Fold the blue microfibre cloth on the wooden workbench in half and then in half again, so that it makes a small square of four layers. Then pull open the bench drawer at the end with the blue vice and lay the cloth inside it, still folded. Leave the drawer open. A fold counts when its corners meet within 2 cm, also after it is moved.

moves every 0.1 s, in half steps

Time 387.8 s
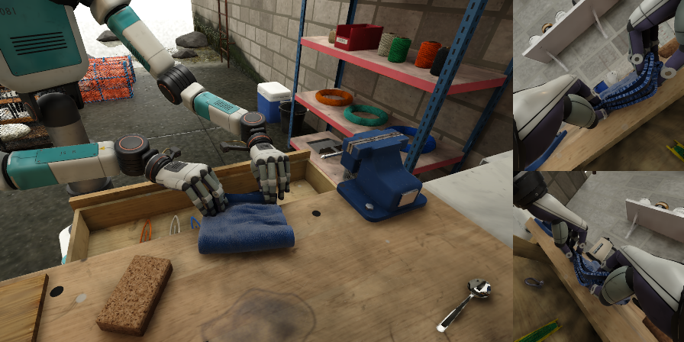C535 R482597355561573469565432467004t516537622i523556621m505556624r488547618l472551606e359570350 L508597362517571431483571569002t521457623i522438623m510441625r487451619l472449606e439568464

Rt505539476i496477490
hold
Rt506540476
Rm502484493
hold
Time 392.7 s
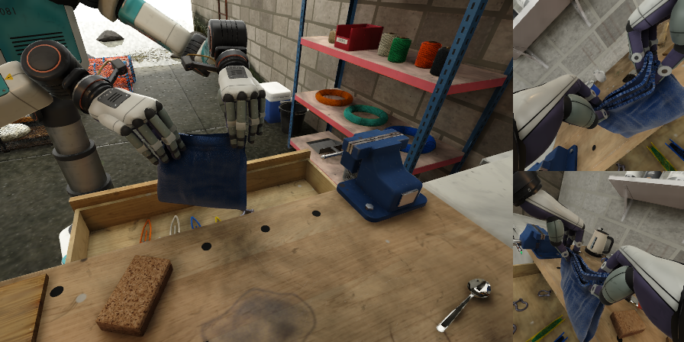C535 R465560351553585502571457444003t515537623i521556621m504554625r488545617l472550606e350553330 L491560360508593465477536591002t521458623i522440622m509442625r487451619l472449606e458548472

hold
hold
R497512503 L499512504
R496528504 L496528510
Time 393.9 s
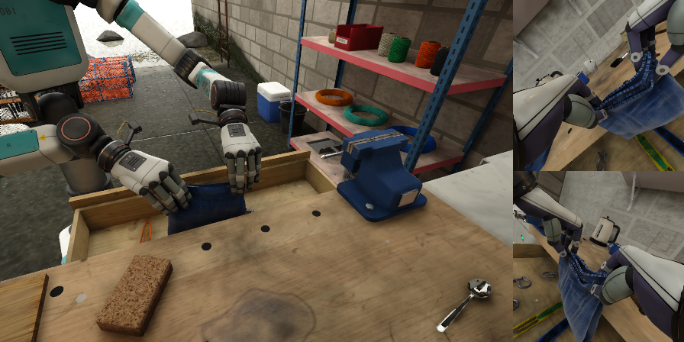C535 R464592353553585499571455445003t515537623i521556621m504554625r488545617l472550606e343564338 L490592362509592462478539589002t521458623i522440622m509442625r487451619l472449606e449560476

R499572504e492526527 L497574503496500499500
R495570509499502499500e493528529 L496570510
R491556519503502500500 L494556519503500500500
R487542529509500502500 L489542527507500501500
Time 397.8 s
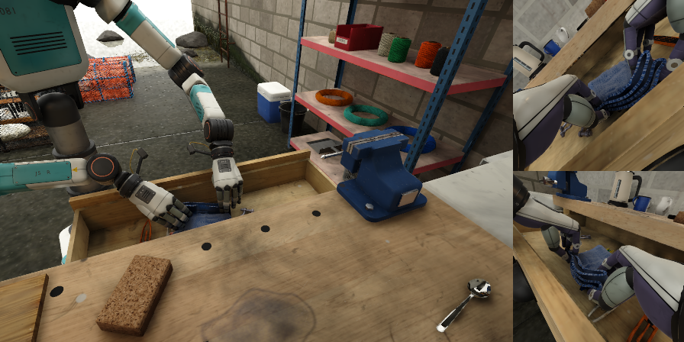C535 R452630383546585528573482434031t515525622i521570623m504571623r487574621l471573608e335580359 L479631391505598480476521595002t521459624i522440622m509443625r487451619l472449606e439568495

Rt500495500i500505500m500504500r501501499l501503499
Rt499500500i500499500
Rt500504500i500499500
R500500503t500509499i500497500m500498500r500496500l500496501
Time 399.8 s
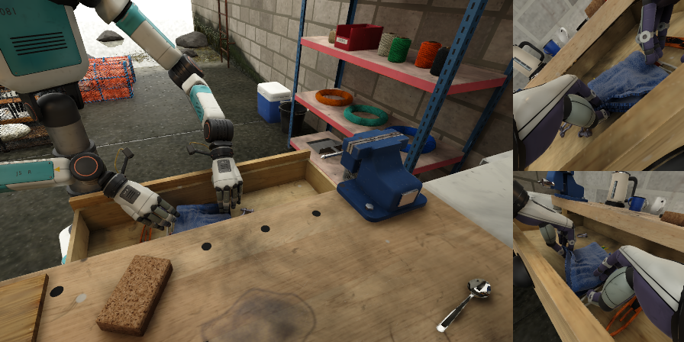C535 R443628381546584528573482434031t515525622i521571623m504571623r488570620l472572608e326578355 L479631391505598480476521595002t521459624i522440622m509443625r487451619l472449606e439568494

R477492490i500503500m500503500e478490488
R481488491e481492488
R487490494e487494491
R494494497e494496495
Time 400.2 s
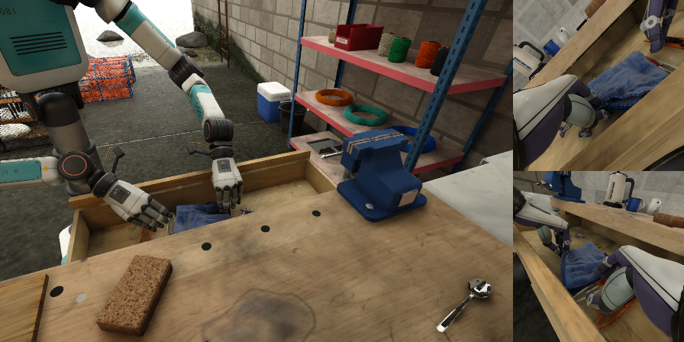C535 R439627379546584528573482434038t515521622i521574623m504574623r488575620l472576607e322577353 L479631391505598480476521595002t521459624i522440622m509443625r487451619l472449606e439568494

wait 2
Lt501458472i498524490m496516492
Lt499471483i498515495m495509495r499493501l499493501
Lt496500496i499496500m495493498r499482502l498483502
R500500500 Lt495522499i500487501m496482499r499471501l500475501
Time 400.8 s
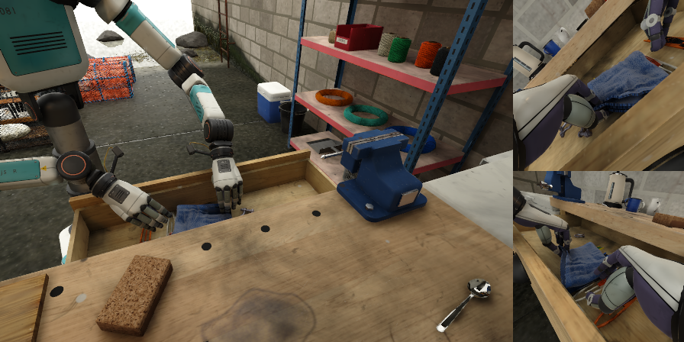C535 R438626379546584528573482434038t515521622i521574623m504574623r488575620l472576607e322576353 L479631391505598480476521595004t519459623i520438622m505441624r486445620l471443608e439568494

Lt496526498i501482500m498481498r500478499l500480500
Lt496527499i501483500m499485499r501487499l501488499
Lt499512499i500492500r501495499l501493499
Lt500502500i500499500m500498500
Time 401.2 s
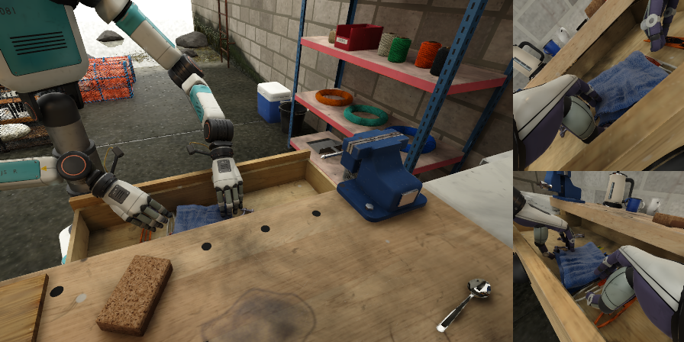C535 R438626379546584528573482434038t515521622i521574623m504574623r488575620l472576607e322576353 L479631391505598480476521595050t515486621i521420623m504422623r487422620l471422607e439568494

Lt501494500i500506500m500503500r501502499l501500500
Lt502481497i500512499m501507499r500506499l501505501
Lt503470491i499519497m501511498r500507500l501507501
Lt502477493m500510498r500507500l500507501
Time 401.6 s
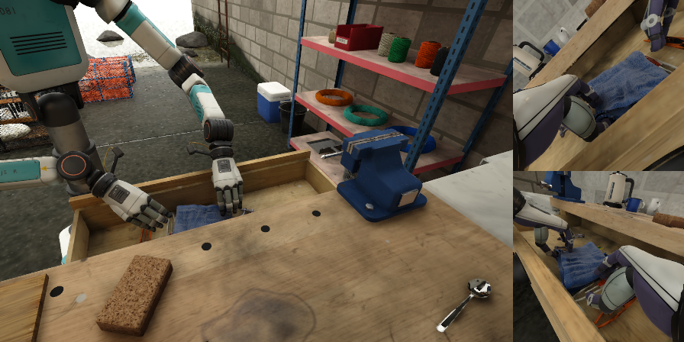C535 R438626379546584528573482434038t515521622i521574623m504574623r488575620l472576607e322576353 L479631391505598480476521595025t516470619i521431622m504428622r487426619l473425608e439568494

Lt500492498i500508499m500508499r500508500l500508500
L500498503504500501500t499506504i500500501m500504501r500508500l500508500
L499498504509500502500t498509504r500507500l500507500
L499498504510500504500t499508503i500499501m500501501r500506500l500505500
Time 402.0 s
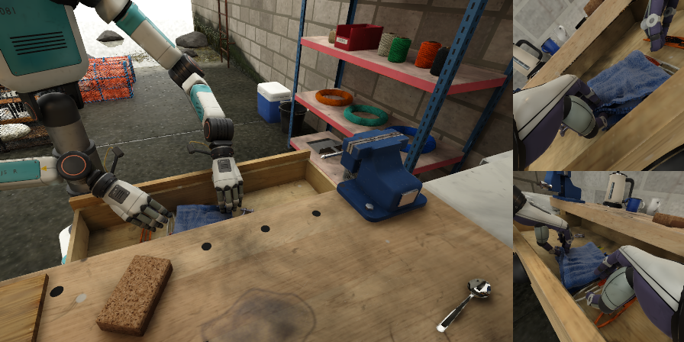C535 R438626379546584528573482434038t515521622i521574623m504574623r488575620l472576607e322576353 L479631391504599483476517596014t516465619i520437622m504435622r487436619l472434608e439568494

L497498506510500504500t499505502m500502501r500505500l500504500
L499496504511500502500t500504501l500503500
L500496506511500502500r500502500l500503500
L499496504510500501500t500502501m500501500r500502500
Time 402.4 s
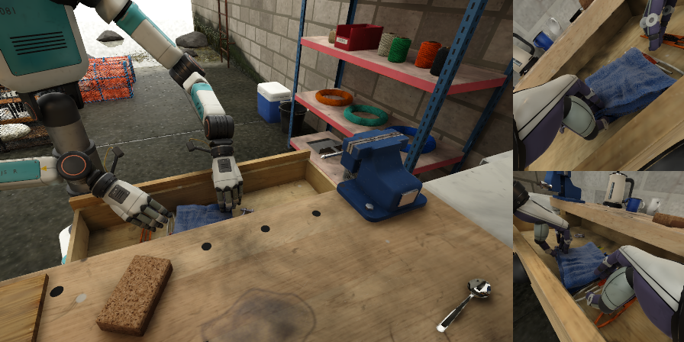C535 R438626379546584528573482434038t515521622i521574623m504574623r488575620l472576607e322576353 L478631393502600491476509597019t516471621i520437622m504437623r487440619l472438608e441567493

L499496504511500502500
L499496504510500504500
L499496504510500504500l500501500
L499496504511500502500t500502500i501494500m500493500r500489500l501493500
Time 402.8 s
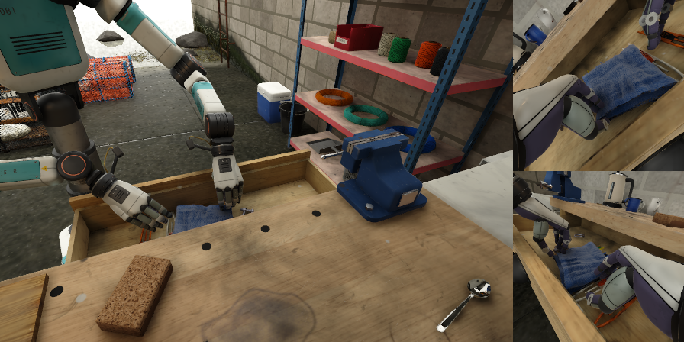C535 R438626379546584528573482434038t515521622i521574623m504574623r488575620l472576607e322576353 L478630394499600500475500597020t515472621i520437622m504438623r487442619l472440608e442566491

L497494503510500501500t500506500i501491500m500490500l501489500
L499494501509500502500t500509500i500488500m500487500r500485500l500485500
L500496500510500504500t500509500i500490500m500490500r500490500l501490499
Lr500491500l500491499
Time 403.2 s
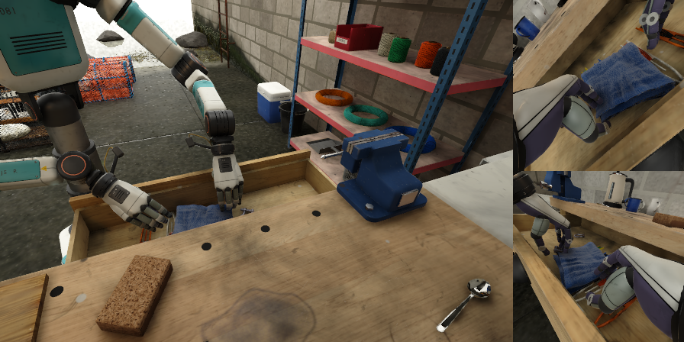C535 R438626379546584528573482434038t515521622i521574623m504574623r488575620l472576607e322576353 L478629395498600507475492597039t515479622i521425622m504425623r487427620l473426608e444565489

L499498499l500494499
L499498501
hold
L501496501
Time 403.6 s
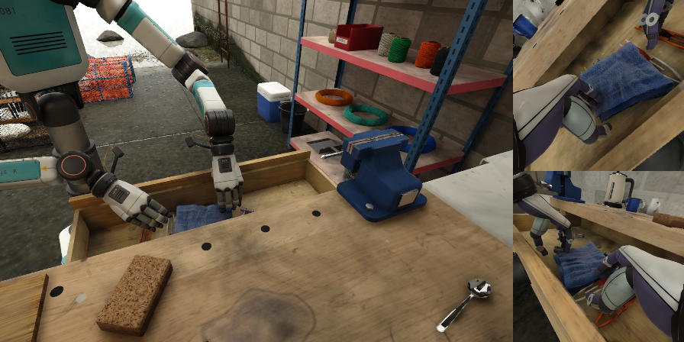C535 R438626379546584528573482434038t515521622i521574623m504574623r488575620l472576607e322576353 L478629395497600508476492597045t515482621i521422622m504422623r487422620l473420607e444565488

L506486500
L511474499
L531470501496502499500
L551474506491504498500
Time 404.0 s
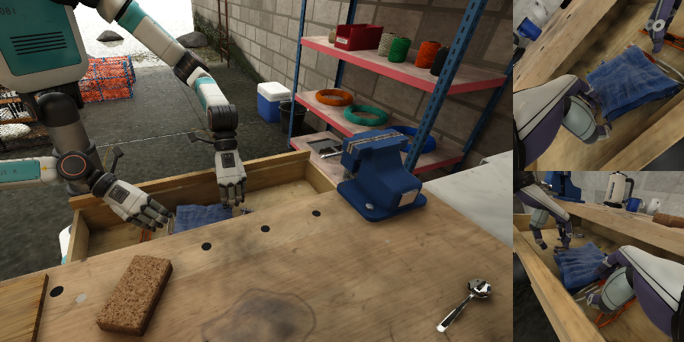C535 R438626379546584528573482434038t515521622i521574623m504574623r488575620l472576607e322576353 L481625395498600507476493597045t515483622i521422622m504422623r487422620l473420607e446563489

L574486510486506498500
L590494514481508497500
L592502518483506495500
L589510521483506495500
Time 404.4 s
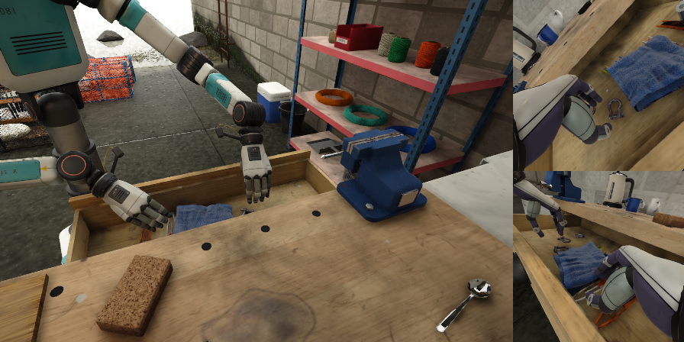C535 R438626379546584528573482434038t515521622i521574623m504574623r488575620l472576607e322576353 L500623397500600495481505598045t515483622i521422622m504422623r487422620l473420607e449559486

L585518522483506495500
L579522523484506497500
L562520518487506496500
L540514512493504496500
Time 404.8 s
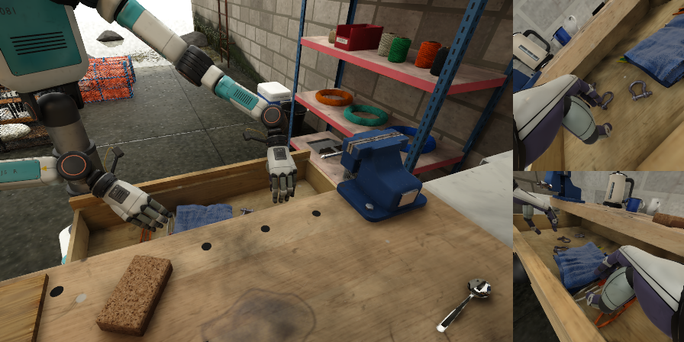C535 R438626379546584528573482434038t515521622i521574623m504574623r488575620l472576607e322576353 L517627401501598482486518597045t515483622i521422622m504422623r487422620l473420607e452557473

L519508509
hold
hold
hold
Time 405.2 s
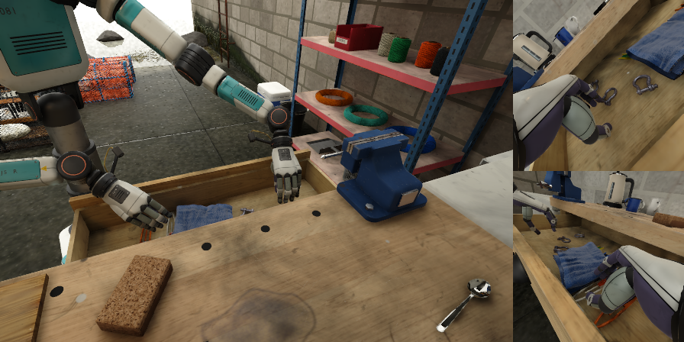C535 R438626379546584528573482434038t515521622i521574623m504574623r488575620l472576607e322576353 L519628402502598481486519597045t515483622i521422622m504422623r487422620l473420607e453555470

hold
L487498496503498500500t500498500i500502500m500502500r500502500l500502500
L468494490504496501500t500495500i500505500m500505500r500505500l500505501
L444488485509494502500r500505500l500504501
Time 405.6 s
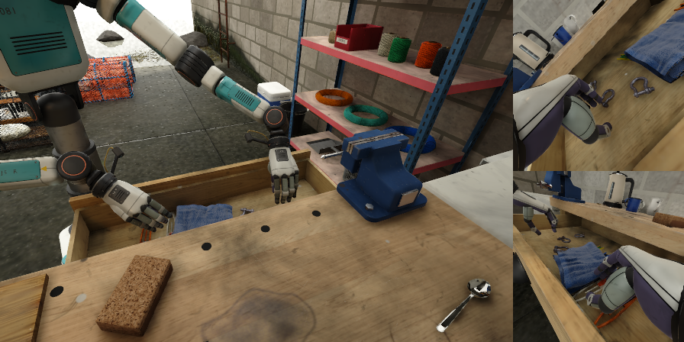C535 R438626379546584528573482434038t515521622i521574623m504574623r488575620l472576607e322576353 L516628401502599483485517597042t515481622i521424622m504424623r487424620l473422607e451557475

L422484479513492504500t500499500i500501500m500501500
L412486475514492502500t500492498i500503500m500502499l500502500
L412488475513492504500t500501500i500499500m500501500l500501500
L414494476513492504500t500499500m500501500
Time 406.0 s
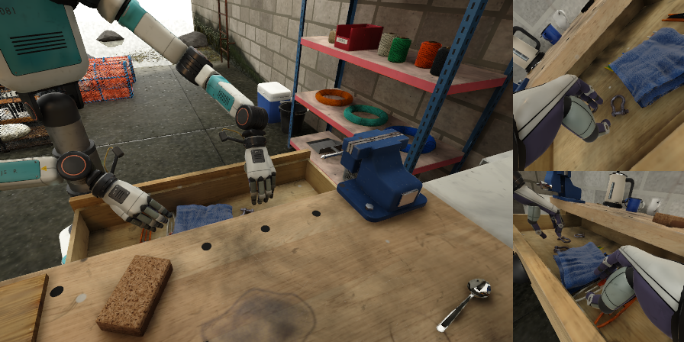C535 R438626379546584528573482434038t515521622i521574623m504574623r488575620l472576607e322576353 L501625397502600493480507598034t515476621i521427622m504427622r487427620l473425608e448560487

L418500477514492505500t501489498i500505500m500504500
L428504481513492504500t500501501i500499500m500501500
L441506485510492504500t500500501i500499500
L461512489506496503500t499506501i500499500m500498500
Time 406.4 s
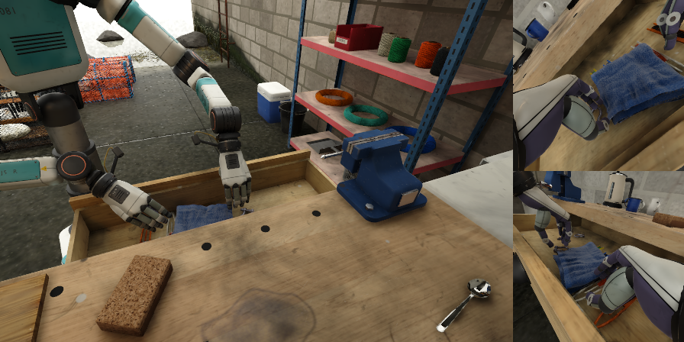C535 R438626379546584528573482434038t515521622i521574623m504574623r488575620l472576607e322576353 L482626393499600504473496596031t516474621i521427623m504429623r487427620l473426608e445563488

L481518494
L493522499t500502500
L499520501
L500510500
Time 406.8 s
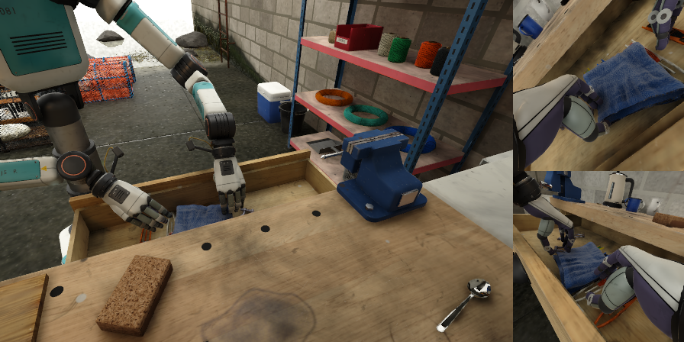C535 R438626379546584528573482434038t515521622i521574623m504574623r488575620l472576607e322576353 L480630392499600505472495596034t515477622i521428623m504428623r487427620l473426608e444565487

L500502500
L497500503
L496500504
L497498506
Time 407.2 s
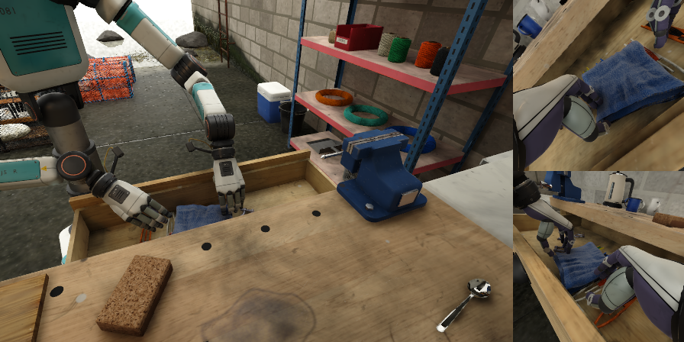C535 R438626379546584528573482434038t515521622i521574623m504574623r488575620l472576607e322576353 L479631392499600505473495596034t515477622i521428623m504428623r487427620l473426608e443565487

L497498506
L495500506
L496500504
hold
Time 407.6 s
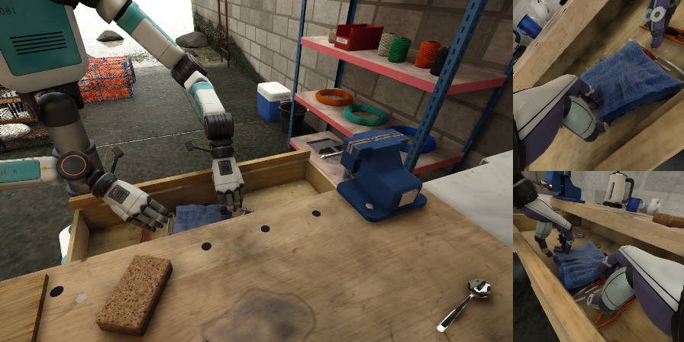C535 R438626379546584528573482434038t515521622i521574623m504574623r488575620l472576607e322576353 L478631393499600505473495596034t515477622i521428623m504428623r487427620l473426608e443565488

hold
L499486501
L500474500
L502468489
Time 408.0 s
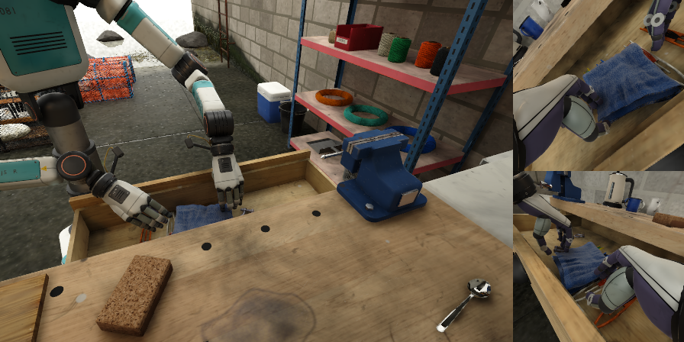C535 R438626379546584528573482434038t515521622i521574623m504574623r488575620l472576607e322576353 L479628394499600505472495596034t515477622i521428623m504428623r487427620l473426608e444565489

L503470476501502501500
L509478451500506500500
L512490430500508500500
L513492420500508500500
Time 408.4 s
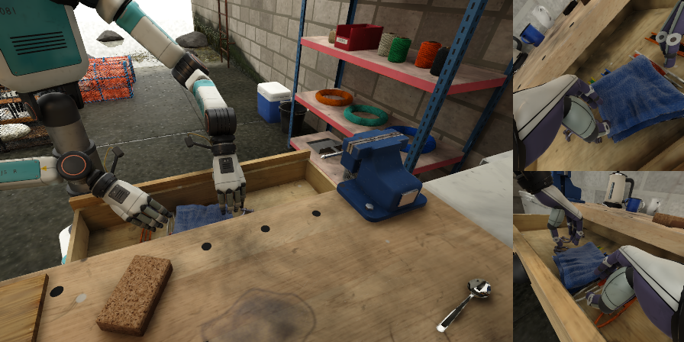C535 R438626379546584528573482434038t515521622i521574623m504574623r488575620l472576607e322576353 L480624386499600505475495597034t515477622i521428623m504428623r487427620l473426608e446563479

L513492423500508500500
L511498431500508500500
L508504443499508499500
L505510464
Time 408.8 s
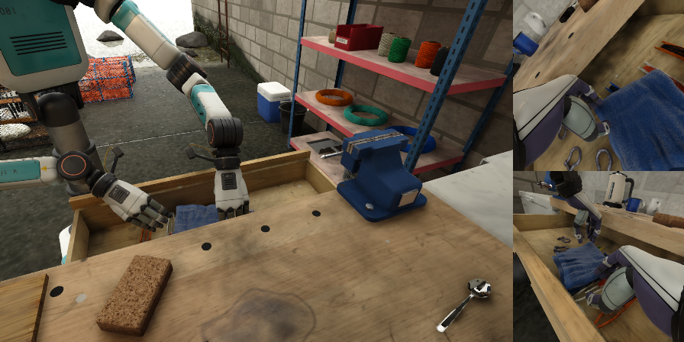C535 R438626379546584528573482434038t515521622i521574623m504574623r488575620l472576607e322576353 L483623369498600505482494598034t515477622i521428623m504428623r487427620l473426608e447560462

L502518486
L500522497
L500520500
L499510501
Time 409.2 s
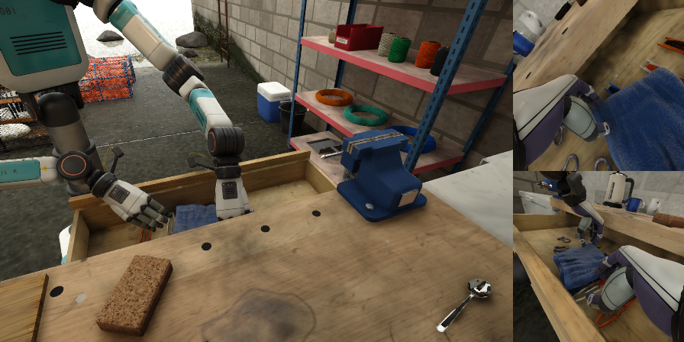C535 R438626379546584528573482434038t515521622i521574623m504574623r488575620l472576607e322576353 L483628366499600505483495598034t515477622i521428623m504428623r487427620l473426608e445561458

L497502503
L499500507
L498500509
L498500509
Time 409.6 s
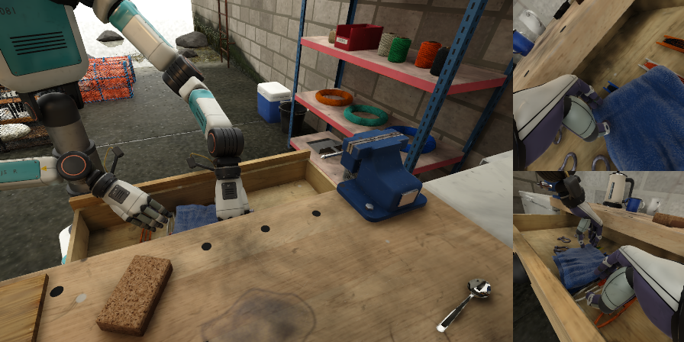C535 R438626379546584528573482434038t515521622i521574623m504574623r488575620l472576607e322576353 L483628367499600505483495598034t515477622i521428623m504428623r487427620l473426608e445561459

L499500510
L498500509
L497500506
hold
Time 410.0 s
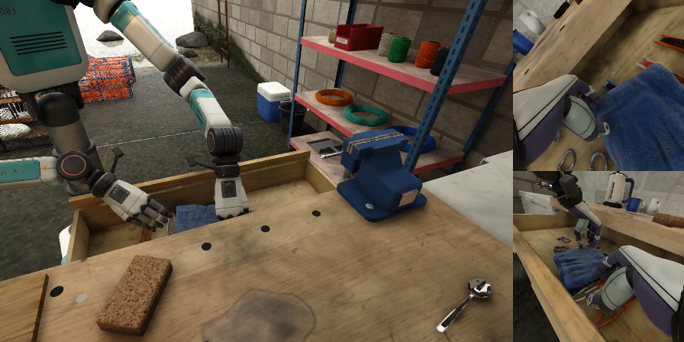C535 R438626379546584528573482434038t515521622i521574623m504574623r488575620l472576607e322576353 L482629369499600505483495598034t515477622i521428623m504428623r487427620l473426608e445562461

hold
L500498500
hold
Lt500503500i500497500m500497500r500497500l500497500
L500500503501502499500t500506500i500493500m500494500r500494500l500494499
L499500507503504497500t500510500i500490500m500491500r500491500l500491498
L498500509501504496500t500511500i500489500m500489500r500489500l500490498
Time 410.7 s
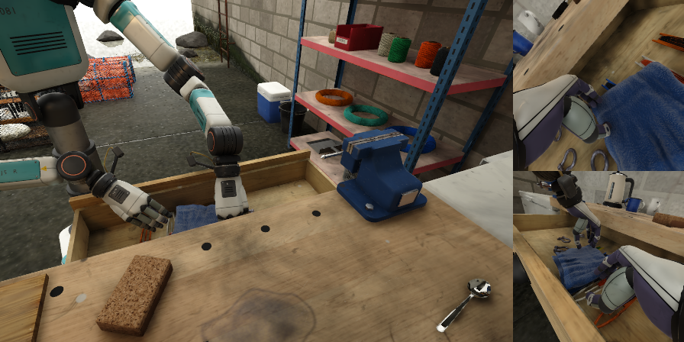C535 R438626379546584528573482434038t515521622i521574623m504574623r488575620l472576607e322576353 L482629369500600506484494599045t515482622i521422623m504422623r487422620l473420607e445562462

L498502509501504496500t500512500i500489500m500489500r500489500l500491498
L498502509501504496500t500512500i500489499m500488500r500489500l500492497
L499500507501504496500t500512500i500489498m500488500r500489500l500492497
L499500507500504497500t500510500i500490498m500490500r500491500l500492497
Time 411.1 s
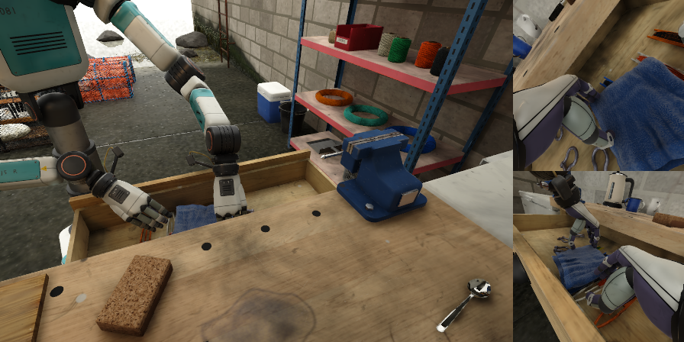C535 R438626379546584528573482434038t515521622i521574623m504574623r488575620l472576607e322576353 L482629371504600506487494599073t515496622i521409622m504408623r487408620l473409604e445562464

L498500509500504497500i500494499r500493500l499494497
L498500509501504496500
L500500508501504496500
L500502508501504496500
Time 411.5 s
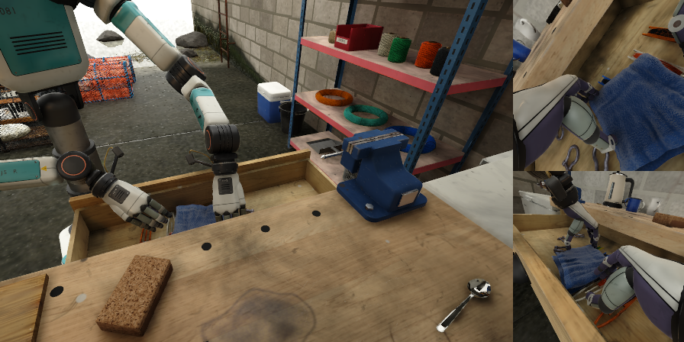C535 R438626379546584528573482434038t515521622i521574623m504574623r488575620l472576607e322576353 L482629373507600507490494599085t515502622i521403621m504402623r487401620l472404601e446562466

L499500507501504496500
L499500507501504496500
L499500507500504497500
L499502510500504497500
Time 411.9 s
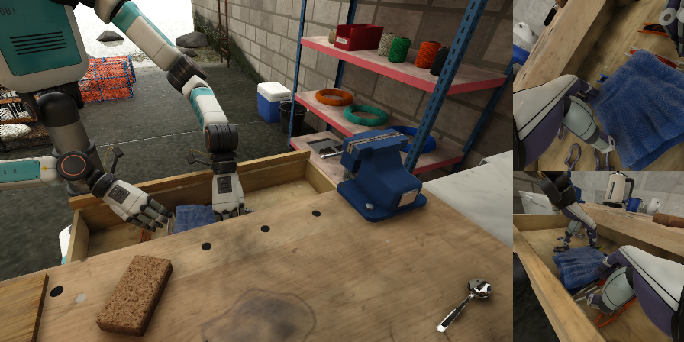C535 R438626379546584528573482434038t515521622i521574623m504574623r488575620l472576607e322576353 L482630374510599507493494600085t515502622i521403621m504402623r487401620l472403601e446563468

L499502510501504496500
L499500507501506496500
L499500507
L500504506499502499500
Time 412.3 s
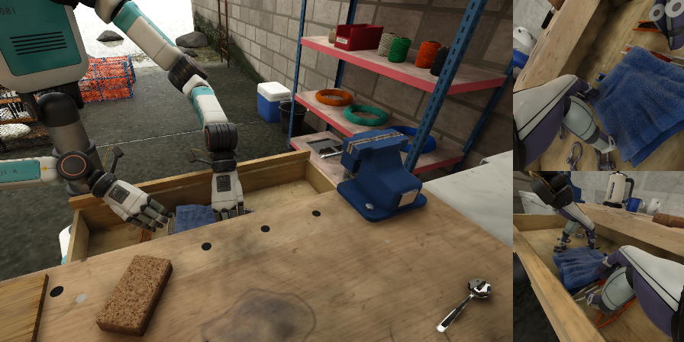C535 R438626379546584528573482434038t515521622i521574623m504574623r488575620l472576607e322576353 L482630376513599507496494600085t515502622i521402621m504402623r487401620l472403601e446563470

L500510503496500499500
L500510503493500499500
L500510503492500500500
L500508503492500500500
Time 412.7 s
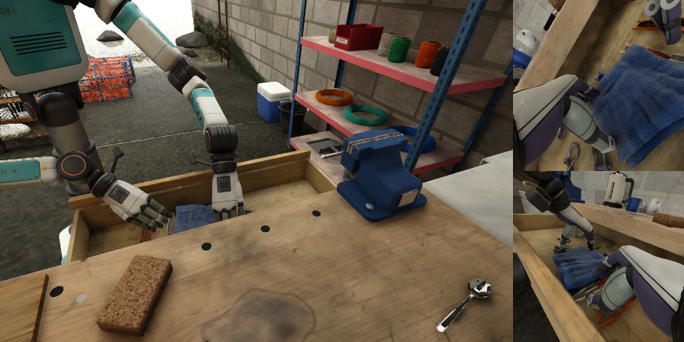C535 R438626379546584528573482434038t515521622i521574623m504574623r488575620l472576607e322576353 L482632377514599502496499600085t515502622i521402621m504402623r487401620l472403601e445564471

L499506501493500499500
hold
hold
hold
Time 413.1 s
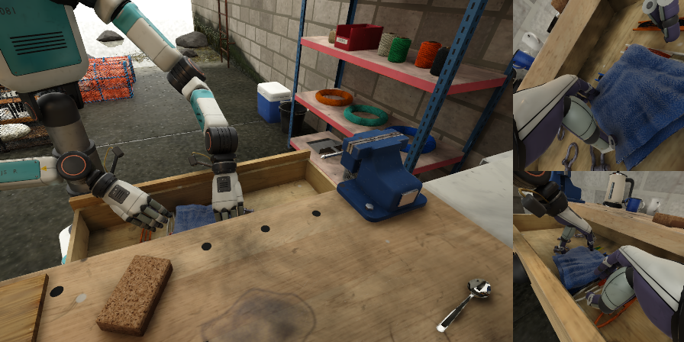C535 R438626379546584528573482434038t515521622i521574623m504574623r488575620l472576607e322576353 L482633377514599499496502600085t515502622i521402621m504402623r487401620l472403601e444565473

L500500503500498500500t500503500i500498499m500498500r500498500l500498499
L497500506500496500500t500506500i501495498m500493500r500495500l500496498
L497502506500496500500t500506500i501494498m500492500l500496498
L496502504500496500500i501495498m500493500
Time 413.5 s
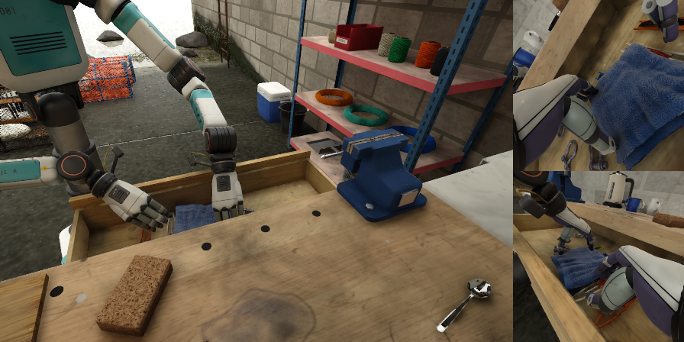C535 R438626379546584528573482434038t515521622i521574623m504574623r488575620l472576607e322576353 L482633378514599498494502600093t515507622i521398619m504397623r487397620l472400599e444565474

L497500503501496501500i500497499
Li500499499
Li500502500
Li500504501
Li500506502m500501500
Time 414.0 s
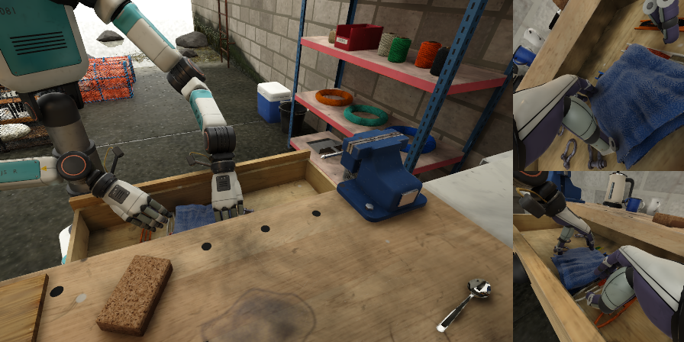C535 R438626379546584528573482434038t515521622i521574623m504574623r488575620l472576607e322576353 L482633378514599499492502600093t515508622i521397618m504393623r487396620l472399599e443566474

L499500501i500508503
Li499510503m500502500
Li499509502
Li499508502
